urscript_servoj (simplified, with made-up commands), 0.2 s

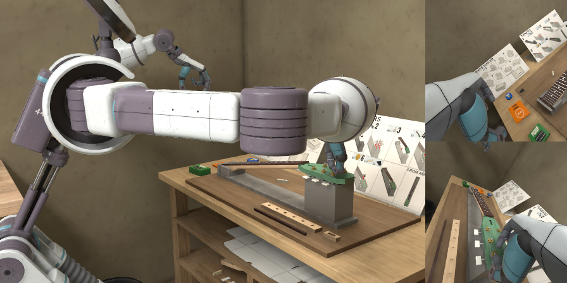R joints 120 62 -96 100 115 -51 -40, 730 -246 179, 2 6 -100, 38 92 7, 8, tips 24 38 133, 26 78 136, 8 54 93. L joints 114 97 -66 121 85 -73 26, 562 517 351, 1 0 -100, -100 0 -1, 42, tips 22 -16 147, 21 -101 148, 9 -55 93. Torso joints 423. Base. Camera -19 -1274 566, 33 92 -23, 94 -35 -4
right: servoj([2.1015, 1.0797, -1.6815, 1.7427, 2.0073, -0.8955, -0.6922])
right: rq_move(239)
right: set_thumb([0.024, 0.038, 0.133])
right: set_index([0.026, 0.078, 0.136])
right: set_middle([0.008, 0.054, 0.093])
left: servoj([1.9983, 1.6938, -1.1563, 2.1144, 1.4843, -1.2708, 0.4541])
left: rq_move(166)
left: set_thumb([0.022, -0.016, 0.147])
left: set_index([0.021, -0.101, 0.148])
left: set_middle([0.009, -0.055, 0.093])
set_torso([0.423])
set_base([0.000, 0.000, 0.0000])

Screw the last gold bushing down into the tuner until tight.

right: servoj([2.0918, 1.0794, -1.6809, 1.7423, 2.0033, -0.8882, -0.6957])
right: set_index([0.026, 0.078, 0.135])
left: set_thumb([0.021, -0.016, 0.147])
left: set_middle([0.009, -0.055, 0.092])
set_base([0.000, 0.000, -0.0002])
